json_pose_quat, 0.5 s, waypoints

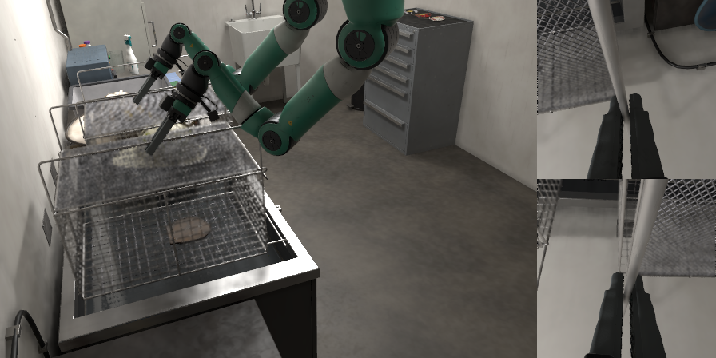R 488 -402 1215, 68 12 -72, -10 99 7, 6. L 453 -18 1215, 67 15 -72, -10 99 11, 6. Base. Camera 387 1046 1686, -18 -85 -49, -97 23 -6
{"right": {"position": [0.488, -0.402, 1.215], "rotation": [0.369, -0.032, 0.927, 0.051], "gripper": 0.006}, "left": {"position": [0.453, -0.018, 1.215], "rotation": [0.365, -0.026, 0.928, 0.068], "gripper": 0.006}, "base": [0.000, 0.000, 0.000]}

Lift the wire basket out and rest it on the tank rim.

{"right": {"position": [0.531, -0.415, 1.219], "rotation": [0.369, -0.031, 0.928, 0.046], "gripper": 0.000}, "left": {"position": [0.491, -0.033, 1.219], "rotation": [0.368, -0.024, 0.927, 0.066], "gripper": 0.000}, "base": [-0.031, 0.015, -0.009]}
